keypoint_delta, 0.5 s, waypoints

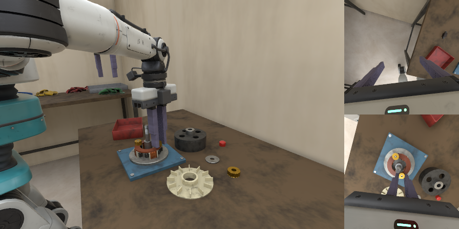R -50 229 483, 0 100 0, 67 0 74, 19. L -352 53 968, 0 100 0, 78 0 -63, 128. Base. Camera 292, -1 29 96, 100 5 0

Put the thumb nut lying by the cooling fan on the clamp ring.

R501501500486500492513500507 L500500500 B500500500
